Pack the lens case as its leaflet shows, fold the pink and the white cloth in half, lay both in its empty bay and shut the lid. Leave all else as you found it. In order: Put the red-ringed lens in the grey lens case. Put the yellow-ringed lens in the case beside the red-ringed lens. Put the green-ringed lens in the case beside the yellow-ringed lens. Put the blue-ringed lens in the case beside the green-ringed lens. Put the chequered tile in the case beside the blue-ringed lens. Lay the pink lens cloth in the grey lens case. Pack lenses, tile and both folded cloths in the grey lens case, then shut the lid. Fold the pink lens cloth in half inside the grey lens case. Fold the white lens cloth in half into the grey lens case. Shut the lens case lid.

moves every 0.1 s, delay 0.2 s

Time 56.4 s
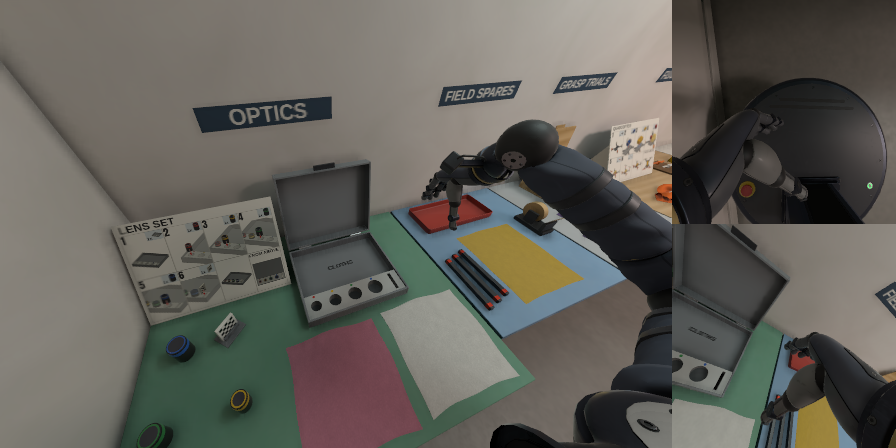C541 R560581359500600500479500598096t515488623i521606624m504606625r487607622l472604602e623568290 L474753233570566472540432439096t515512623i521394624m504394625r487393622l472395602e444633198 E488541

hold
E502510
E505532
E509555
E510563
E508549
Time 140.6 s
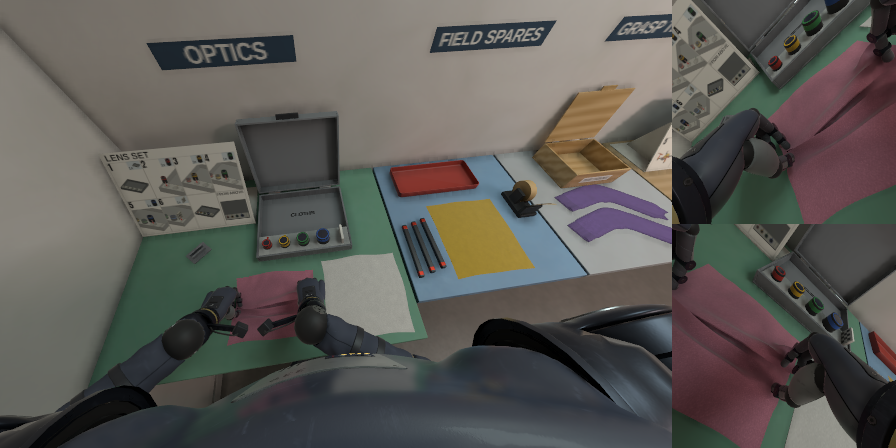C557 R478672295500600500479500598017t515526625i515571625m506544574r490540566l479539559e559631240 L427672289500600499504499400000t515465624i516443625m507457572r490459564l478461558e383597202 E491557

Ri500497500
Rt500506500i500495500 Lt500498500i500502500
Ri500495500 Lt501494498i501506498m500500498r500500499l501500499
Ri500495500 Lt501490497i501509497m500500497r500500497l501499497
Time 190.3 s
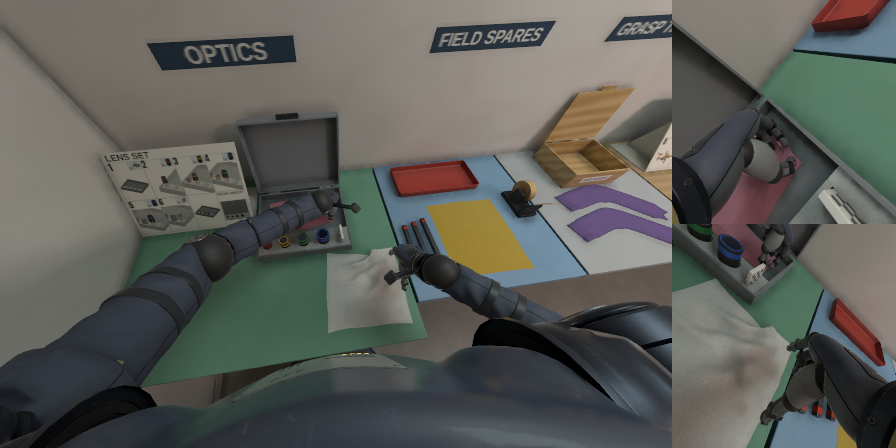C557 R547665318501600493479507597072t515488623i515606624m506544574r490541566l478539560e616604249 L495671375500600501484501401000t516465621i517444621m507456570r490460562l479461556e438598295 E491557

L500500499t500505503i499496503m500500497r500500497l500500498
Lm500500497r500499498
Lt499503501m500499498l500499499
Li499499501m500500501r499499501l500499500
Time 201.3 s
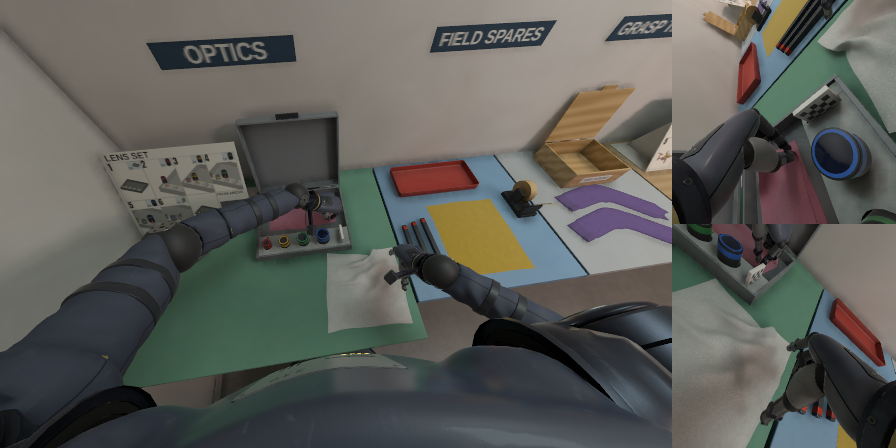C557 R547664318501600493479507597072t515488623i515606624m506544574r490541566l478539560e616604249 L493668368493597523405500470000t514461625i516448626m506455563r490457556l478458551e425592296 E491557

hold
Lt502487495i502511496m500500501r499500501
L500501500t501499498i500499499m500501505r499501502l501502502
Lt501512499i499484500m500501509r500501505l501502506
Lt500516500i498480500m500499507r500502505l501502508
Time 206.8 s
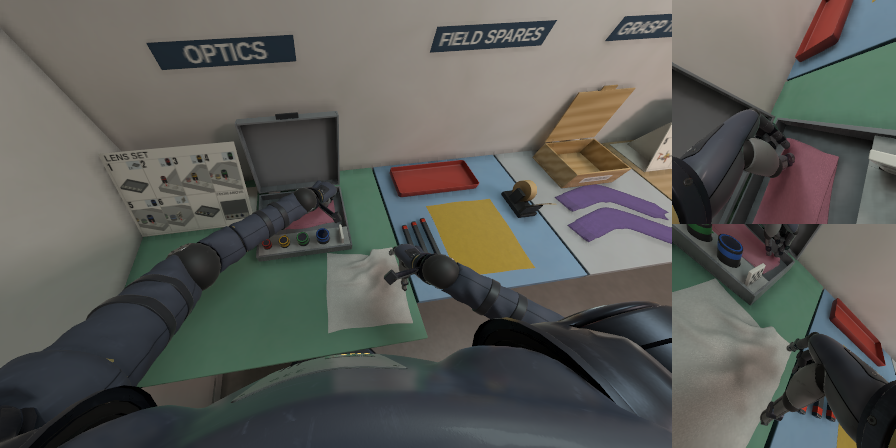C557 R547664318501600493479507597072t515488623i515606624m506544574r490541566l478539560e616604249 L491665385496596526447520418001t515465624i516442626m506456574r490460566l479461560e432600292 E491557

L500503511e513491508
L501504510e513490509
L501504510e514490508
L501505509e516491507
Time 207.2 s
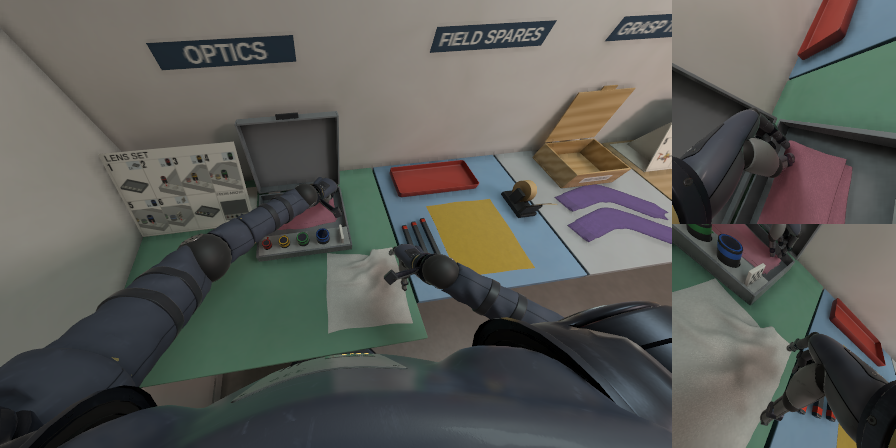C557 R547664318501600493479507597072t515488623i515606624m506544574r490541566l478539560e616604249 L491667390496596526447520418001t515465624i516442626m506456574r490460566l479461560e438596296 E491557

L500503509e515491506
L500498507
L500492503
L498487497
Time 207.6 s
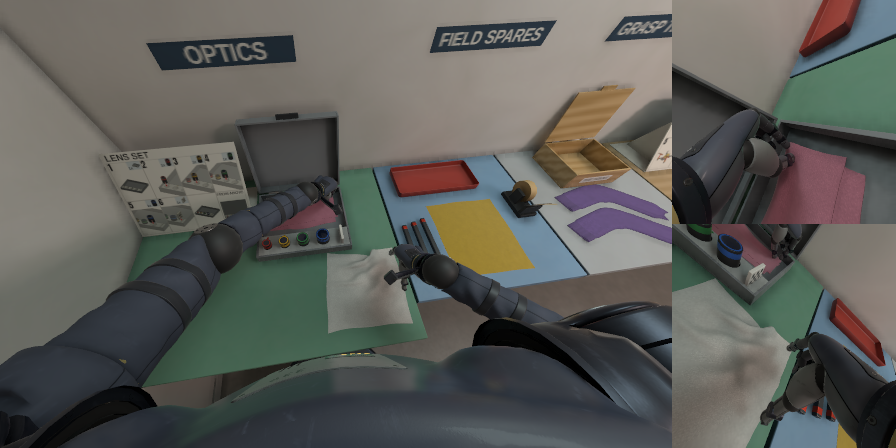C557 R547664317501600493479507597072t515488623i515606624m506544574r490541566l478539560e616604249 L491667393496596527447520418001t515465624i516442626m506456574r490460566l479461560e443593298 E491557

L497483493
L496480488
L496479484
L495480481
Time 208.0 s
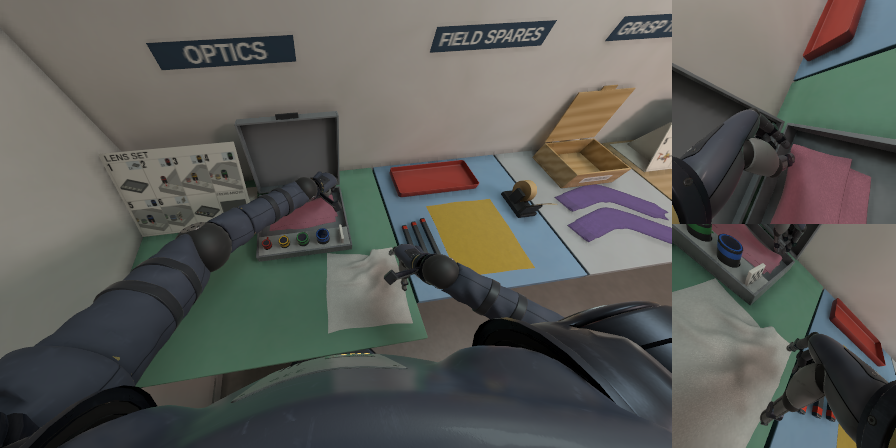C557 R547664317501600493479507597072t515488623i515606624m506544574r490541566l478539560e616604249 L490660390496596527447521418001t515465624i516442626m506456574r490460566l479461560e434593297 E491557

L496482481
L496486485
L498491490
L499496495
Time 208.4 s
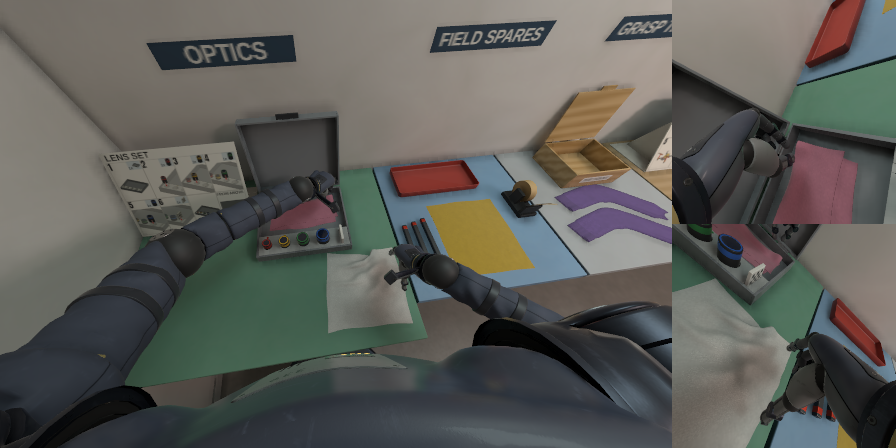C557 R547664318501600493479507597072t515488623i515606624m506544574r490541566l478539560e616604249 L489653383496596527447521418001t515465624i516442626m506456574r490460566l479461560e423594294 E491557

hold
hold
Rt500504501i500496501 L500499495t500504500i499496500
Rt500512502i500488502 L500498487t500512500i499488500
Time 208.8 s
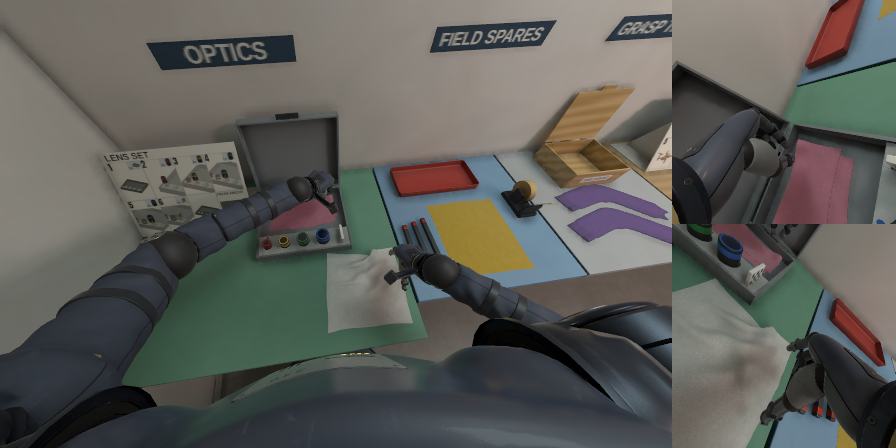C557 R547664317501600493479507597072t515488623i515606624m506544574r490541566l478539560e616604249 L488652382496596527447520418001t515465624i516441626m506456574r490460566l479461560e421594294 E491557

Rt500508501i500492501 L500496476t500520500i499481500e484505491
Rt500505500i500494500 L500495467500499499500t500524500i500476500e480507487
Rt499503500 L501495461499497499500t500523500i500477500
Rt500508501i500491501m500500499l501500499 L502495459497495499500
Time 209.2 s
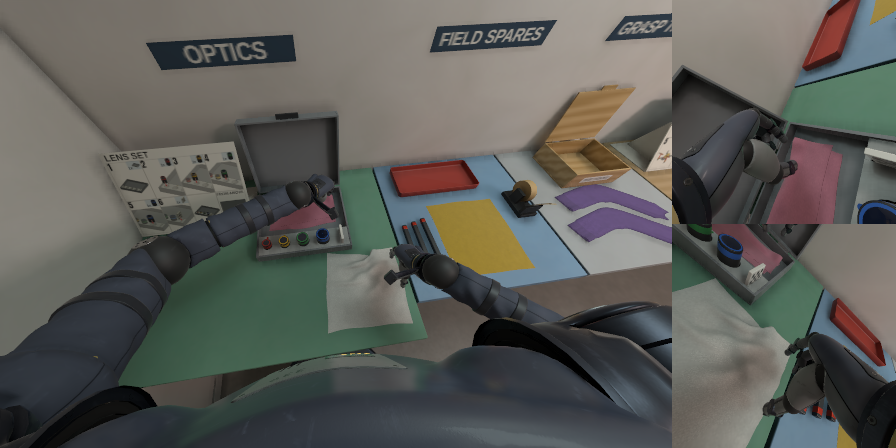C557 R547664317501600493479507597056t515498624i516594625m506544574r490541566l478539560e616604249 L489650371496596527448521417036t515488625i515417626m506456574r490460566l479461560e416596290 E491557

Rt500502500i500499500m499500500l501500500 L504497459495491498500
Rm499500500 L505499460493487498500
Rm500500501 L506501461492484498500
Rm501500500 L506500461492483497500e508515488
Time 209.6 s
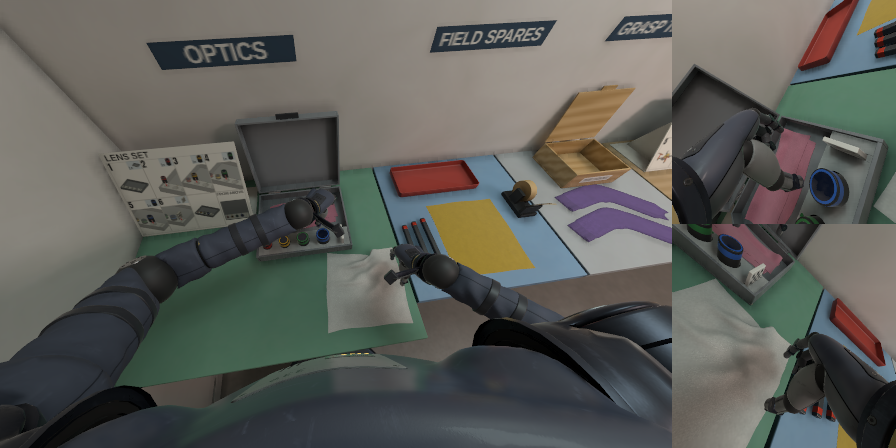C557 R547664318501600493479507597052t515501625i515592625m506544574r490541566l479539559e616604249 L490649353496598519462516409052t515499625i515407626m506456574r490460566l479461560e412603282 E491557

R500500499 L506501461492483497500e509514488
R500499498 L507501460492484497500e511515488
R500499495501501500500 L507502460492484497500e513516487
R500499493502501500500 L506503461493485498500
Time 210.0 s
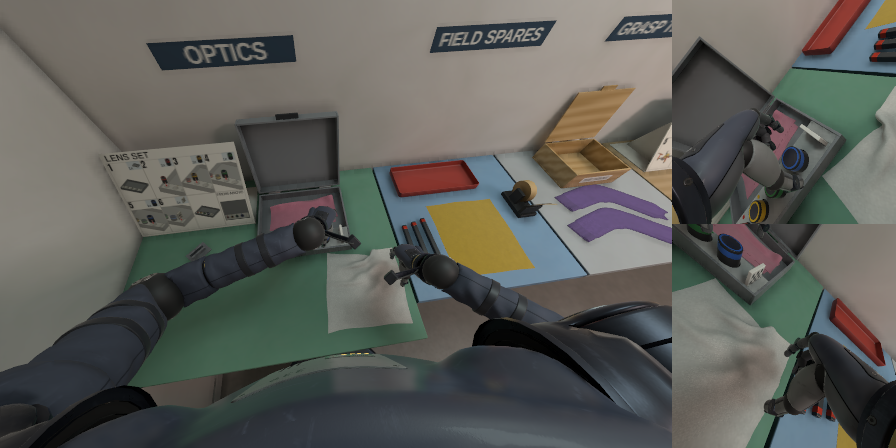C557 R547664317501600493479507598053t515500625i515593625m507544574r490541566l479539559e616604249 L493650336498600507485507401052t515499625i515407626m506456574r490460566l479461560e416609277 E491557

R500499490503501501500 L506507463494488498500
R501498489503501501500 L505512464496492499500
R501498489502501500500 L504518466498496500500
R500499490502501500500 L504521467499499500500e499510483
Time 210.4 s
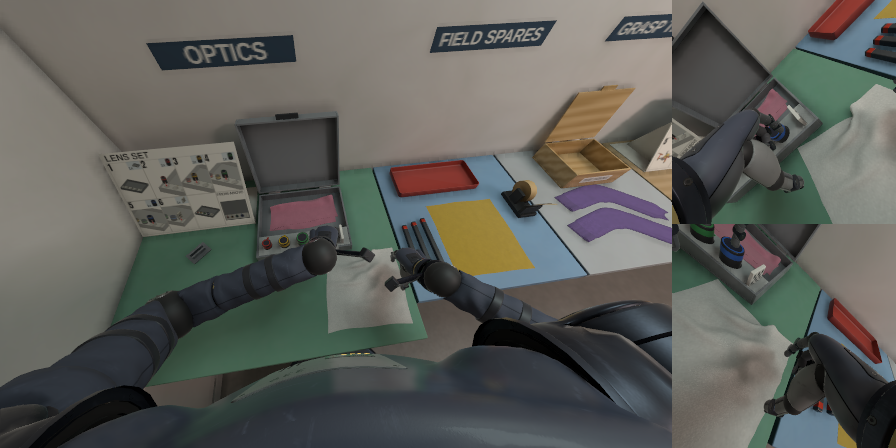C557 R547664314500600497480503598053t515500625i515593625m507544574r490541566l479539559e617603244 L495652322500600501500501400052t515499625i515407626m506456574r490460566l479461560e419616269 E491557

R500500493502501500500 L503521469
R500500495 L502518472
L502514479
L502510487
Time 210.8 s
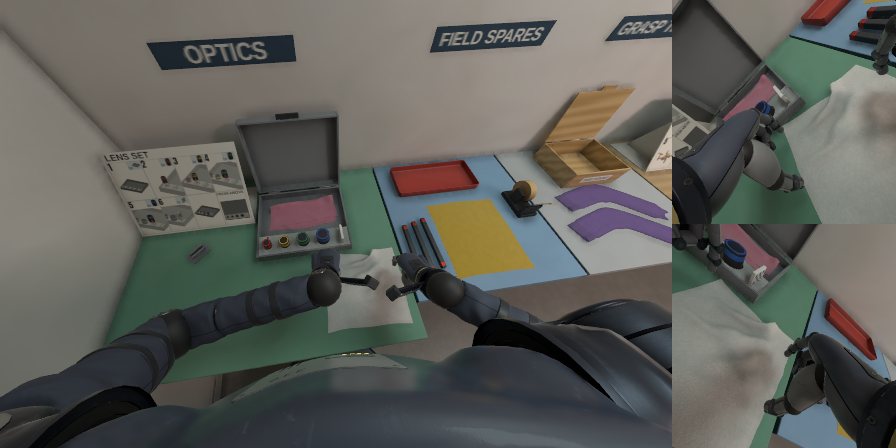C557 R548663310500600499482501598053t515500625i515593625m507544574r490541566l479539559e618602240 L497661307500600500501500400052t515499625i515407626m506456574r490460566l479461560e419620262 E491557

R500500500 L501505494
hold
hold
hold
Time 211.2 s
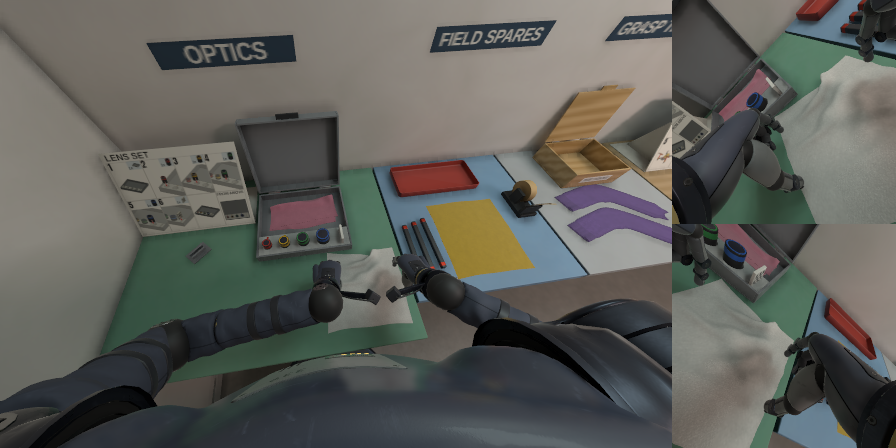C557 R548663310500600499482501598053t515500625i515593625m507544574r490541566l479539559e618602240 L498663305500600500501500400052t515499625i515407626m506456574r490460566l479461560e419621259 E491557

R500503500 L500503500
R500507500 L500507500
R500511501 L500511500
R500514501500499500500 L500514500500499500500
R500514501 L500515500
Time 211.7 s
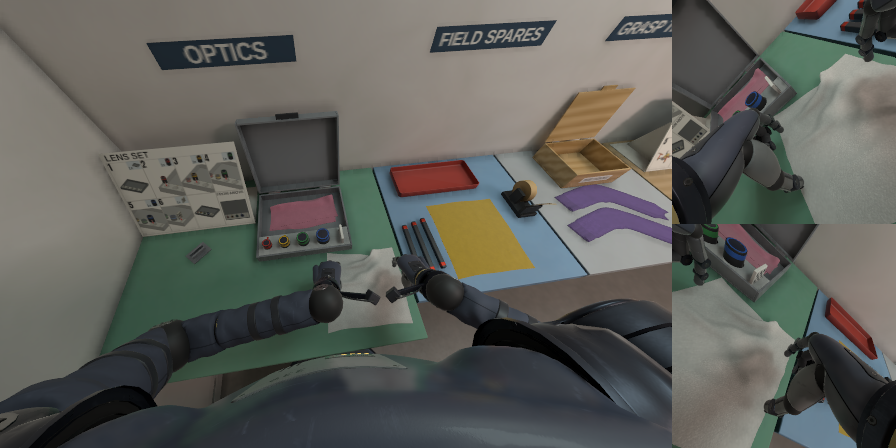C557 R548665310500600499481501598053t515500625i515593625m507544574r490541566l479539559e617603240 L498665305500600500501500400052t515499625i515407626m506456574r490460566l479461560e419621259 E491557

R500513500 L500513500
R499510499 L500510500e499499500
R500508499 L500508499e499499501
R500506500 L500505500
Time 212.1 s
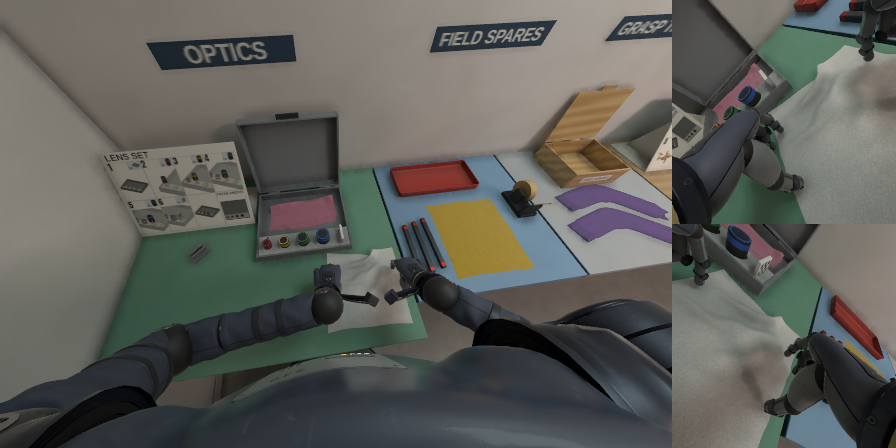C557 R547672310500600499481501598053t515500625i515593625m507544574r490541566l479539559e615604239 L498672305500600500502500400052t515499625i515407626m506456574r490460566l479461560e420622257 E491557

R500504500 L500504500
Ri500501500 Lt500497500i500503500l500500499
Lt500492501i500507501m500500498r500500498l500500498
Lt501488501i501512501m500500497r500500497l501500497
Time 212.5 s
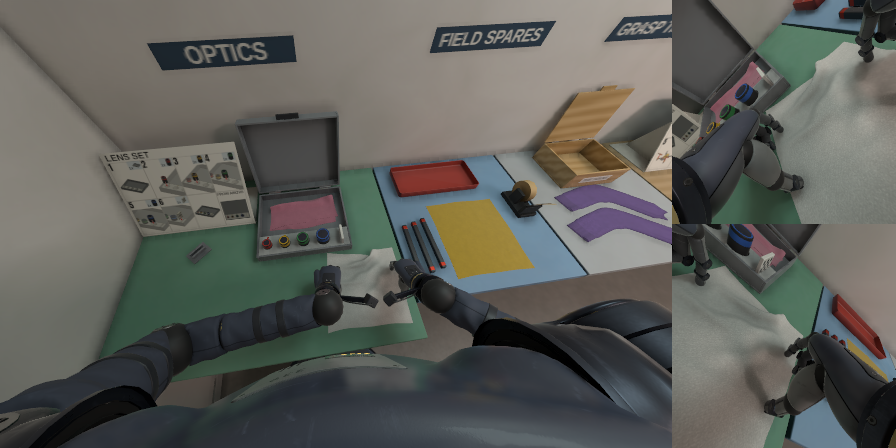C557 R547673311500600500481500598053t515500624i515593625m507544574r490541566l479539559e615605239 L498673306500600500502500400053t515499625i515407626m506456574r490460566l479461560e420622258 E491557

Lt501490501i501509501m500500497r500500497
Rt500504500i500495500 Lt501487500i501512500m500500497r500500497l501500497
Rt500512500i500487500 Lt502475499i502524499m500500497r500500497
Lt503460494i503538494m500500497r500500497l500500498
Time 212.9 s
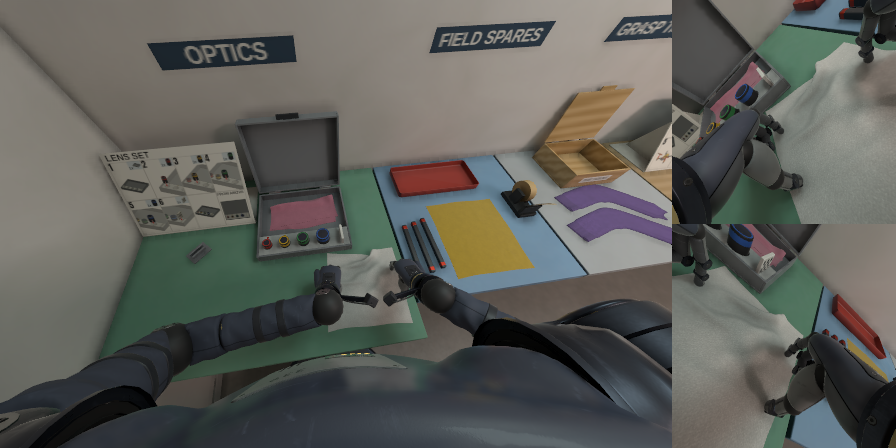C557 R547673311500600500481500598052t515500624i515592625m507544574r490541566l479539559e615605239 L498672306500600500502500400046t515495625i515412626m506456570r490460562l479461556e420622258 E491557

R501503500t500501500i500486500 L499504499t503460491i503538491m500500497r500500497l500500498
Ri501487500 Lt504458485i504533486m500500497l500499498
Ri501487500 Lt503474489i503518491m500500497r500499498l500499498
Ri501491500 Lt501485494i501511496m500500497r500499498l500499498
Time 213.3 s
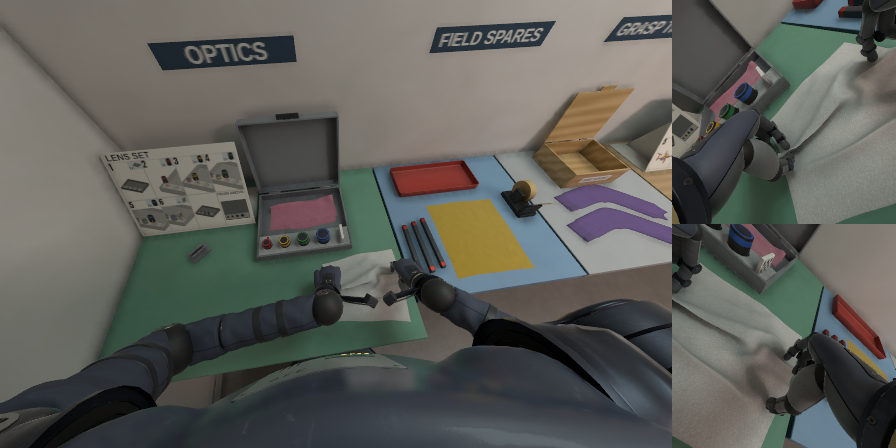C557 R547672311500600500480500598046t515502624i514582625m507544574r490541566l479539559e615605239 L498673305500600500502500400000t517461620i518447620m506456566r490460559l479460553e420622258 E491557

Rt501517500i502486499m500500499r500500499l500500499 Lt500491497i500505499
Rt502533497i503472494m500500497r500500497l500500497 Lt500495499i500502500m500499498r500499498l500499499
Rt503544491i505461487 Lt500498500i500500501
R501504501500500500500t504544488i504469487m500500497r500500497l501500497 Lt499501501i499498502r499499499l500499499
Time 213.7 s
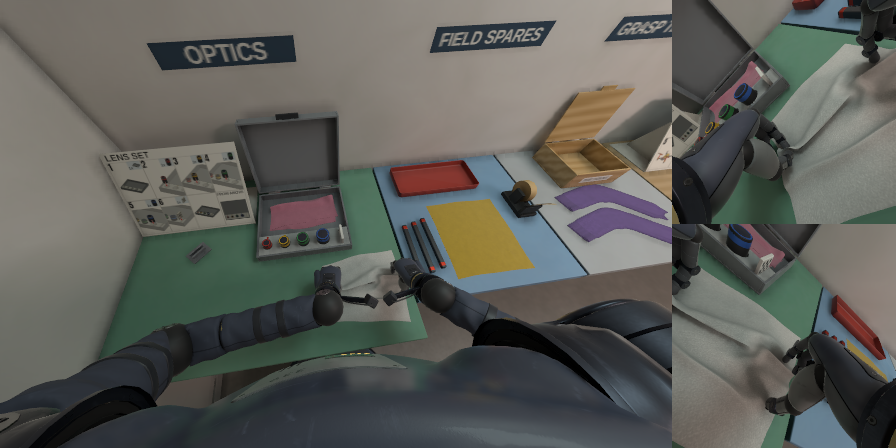C557 R547673310500600499481501598023t514514624i517560622m507544572r490541564l479539557e615605240 L498673305500600500502500400000t516461621i517446622m507455563r490459557l478459551e420622258 E491557

Rt503532488i503481492m500500497r500500497 Lt499502502i499497502r499498500l500499500
Rt502521492i502487496m500500497l501501498 Lt499503502i499496502m500500502r500499501l500500501
R500501501t502519494i501490497m500500497r500500497l500500498 Lm500501503r500500502l501501502
Rt501514496i500494499m500500497l500500498 Lm500501504r500501503l501501503
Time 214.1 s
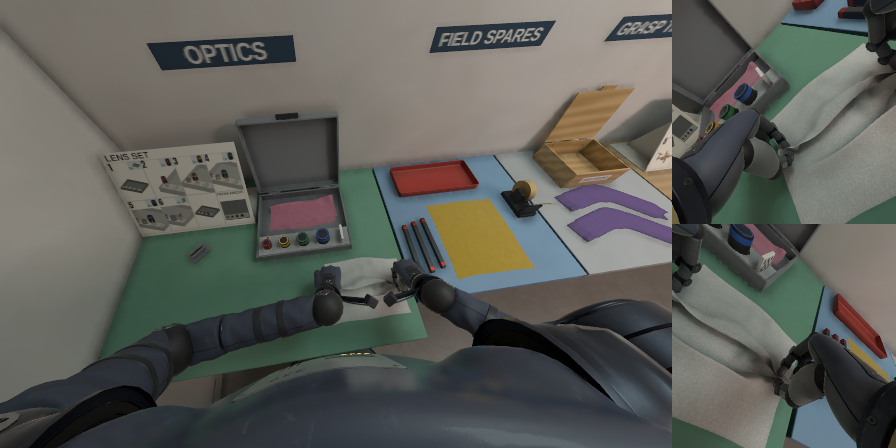C557 R547673311500600500480500598000t516533622i519547619m507544569r490541561l479540555e615605239 L498673305500600500502500400000t516462623i516444623m507455563r490457557l478458551e420622258 E491557

R501501500t501509498i500498501m500500497r500501497l500500498 L499501501t499503501m500501504r500501503l501501503
Rt501506499i500500502m500500497l500501498 Li499496501m500500504r500501503l500501503
Rt500504500i499502502m500500497r500501498 L499501500t499503501m500500504r500501503
R501501500t500502500i499502502m500501498r500501499l500501499 Lt499503501l500501502
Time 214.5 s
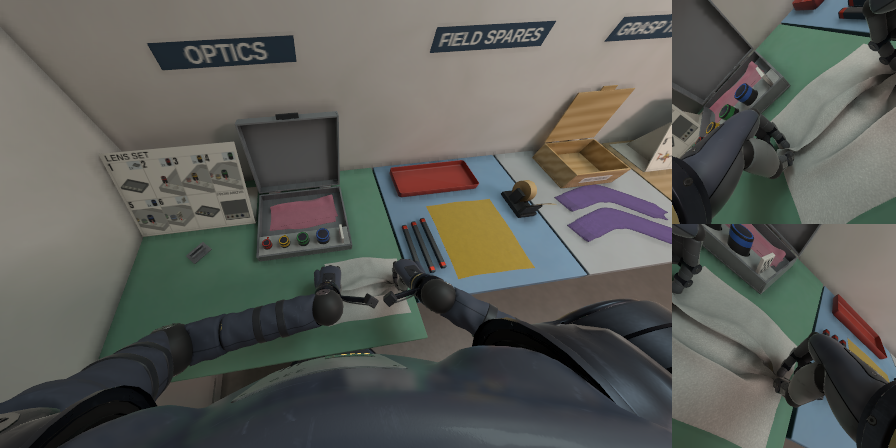C557 R547673311500600500480500598000t515533623i518549621m507544565r490541558l479540552e615605239 L498673305500600500502500400000t516463623i516443624m507456568r490459561l479460555e420622258 E491557

Ri499502502m500501500l500501500 L499500500m500500502r500500502
R501500501t500500501i500502501m500500502r500500501l500500501 Lt499503501m500500502l501500502
Ri500501501m500499504r500500503l501499503 Li500498501
Rt500499501m500499504r500499504l501499503 L500500500r500500501
Rm500500504r500499504l500499503
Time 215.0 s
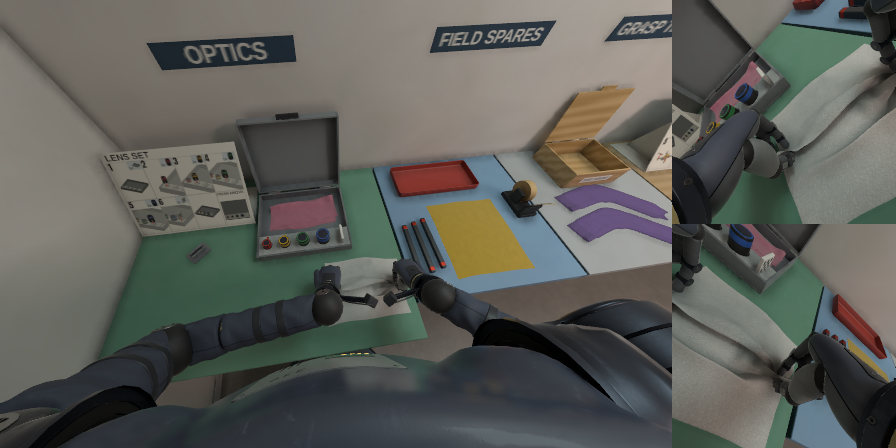C557 R547672311500600499481501598000t516533624i517552624m507544565r490542557l478541552e615605239 L498672305500600500502500400001t516464624i516441624m507457572r490459563l479461558e420622258 E491557

Rt499500500m500500503l500499502 L500500500
Rm499500503r500500502l500500502
Lm500500501r500500501
Rm500500502r500500502l500500502
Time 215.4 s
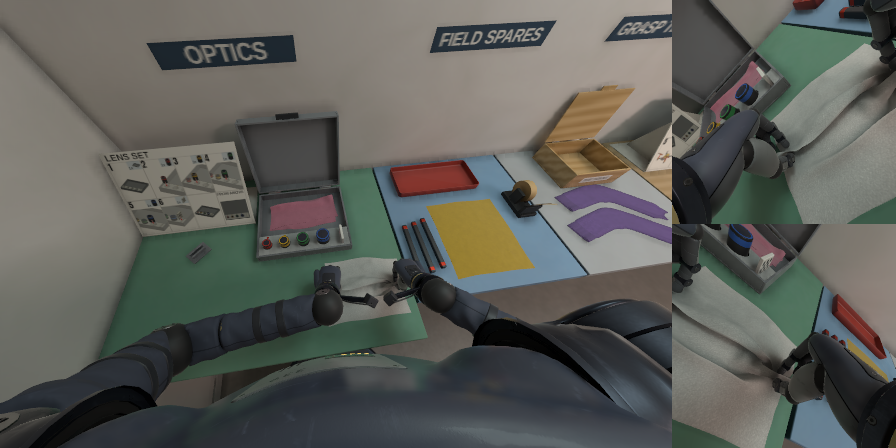C557 R547672311500600499481501598000t516533624i517553625m507544570r490541562l479539556e615605239 L498672305500600500502500400002t515466624i516440625m507456572r490459564l479461558e420622258 E491557

Lt499511502i498489502l500500501
Ri500501500 Lt499529503i498472503m499500501
Rm500500501 Lt500536501i498462501r500500501
Lt501535497i500464498m500500501
Rt499499500 Lt501526494i502473494
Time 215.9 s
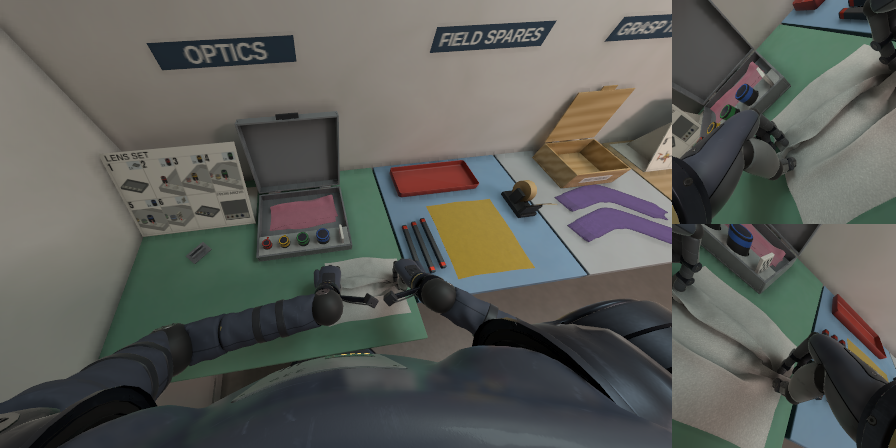C557 R547672311500600500481500598000t516533624i517553625m506543572r490541564l478539558e615605239 L498672305500600500502500400038t514490627i514417628m506456574r490459565l479461559e420622258 E491557

Rr500500501 Lt501518495i502484495
Lt500503499i501493497
Lt500489503i500507502
Lt500474506i500524506m500500497r500500498l500500498
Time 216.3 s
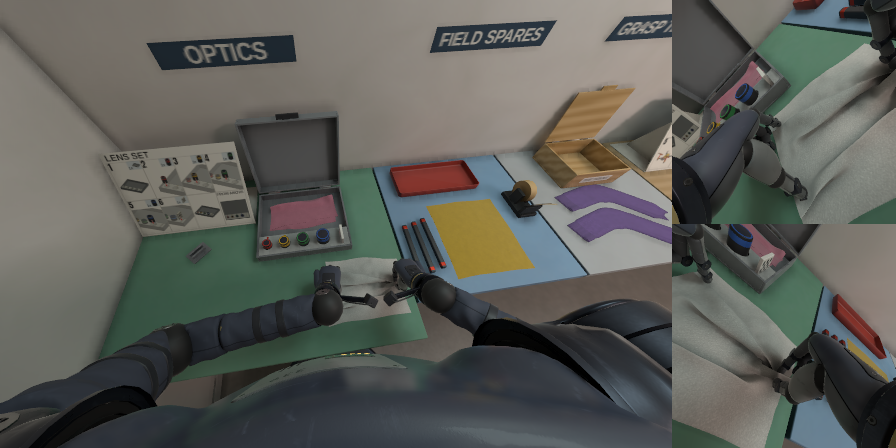C557 R547672311500600499481501598000t516533624i517553625m506543573r490541565l478539558e615605239 L498672305500600500502500400077t516516622i516390622m506456574r490459566l479461559e420622258 E491557

Lt500497501i499505502m499500500r500501500l500500501
Lt500505499m500500501
Lt499509498i499492498r500500501l500500501
Lt500507498i500498499
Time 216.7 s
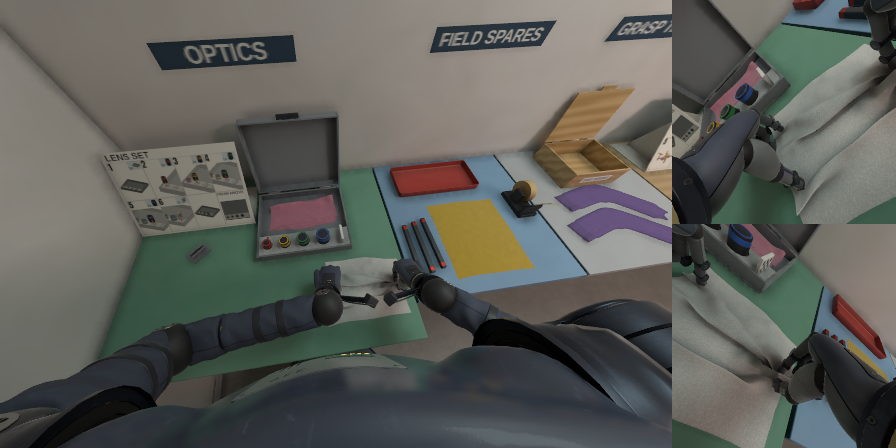C557 R547672311500600499481501598000t516533624i517553625m506543573r490541565l478539558e615605239 L498672305500600500502500400062t515505625i515400625m506457574r490460566l479461560e420622258 E491557

Lt500502499
Lt500499500
hold
hold
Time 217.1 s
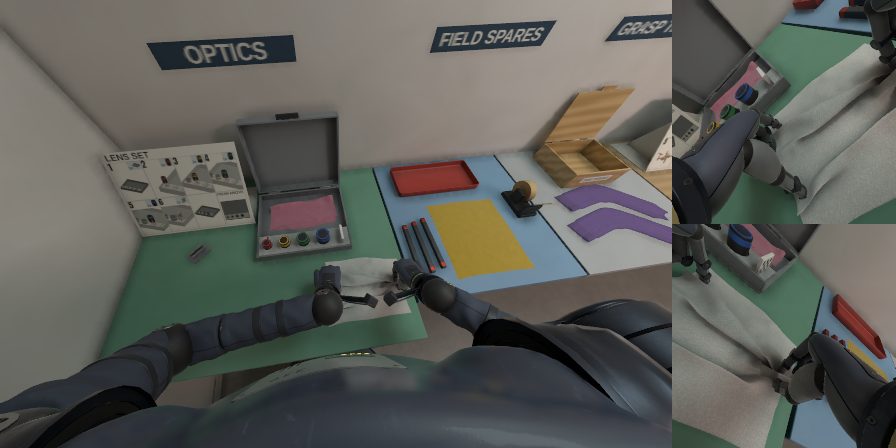C557 R547672311500600499481501598000t516533624i517553625m506543573r490541565l478539558e615605239 L498672305500600500502500400067t515510624i515398625m506456574r490460566l479461560e420622258 E491557

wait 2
L500499500
L500496500
L500493500
L500489500
L500487500
